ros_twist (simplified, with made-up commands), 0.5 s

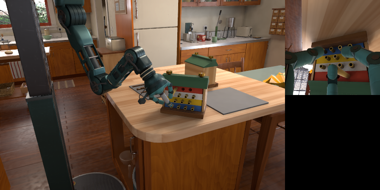R 396 -353 1028, 58 17 -79, 8 96 26, 33, tips 0 -26 153, 23 13 152, -19 11 151. Base. Camera 2 -1070 1377, 34 87 -37, 93 -37 -3

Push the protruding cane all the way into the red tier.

twist: {linear: {x: 0.089, y: 0.090, z: 0.007}, angular: {x: 0.00, y: 0.00, z: 0.00}}
gripper: {position: 0.038}
thumb: {thumb_x: 0.000, thumb_y: 0.000, thumb_z: 0.000}
index: {index_x: 0.000, index_y: 0.000, index_z: 0.000}
middle: {middle_x: -0.005, middle_y: 0.004, middle_z: 0.003}
cmd_vel: {linear: {x: 0.000, y: 0.000}, angular: {z: -0.002}}
